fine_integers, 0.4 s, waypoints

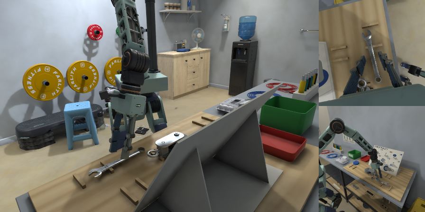R 584 -191 71, 16 -30 -94, -88 -48 0, 48. Base. Camera 1168 -242 424, -89 29 -35, 32 95 -4
58433,-19092,7122,25173,-15011,4370,4846,0,0,0

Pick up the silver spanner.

58437,-19106,7036,25160,-15003,4438,4544,24,-23,4
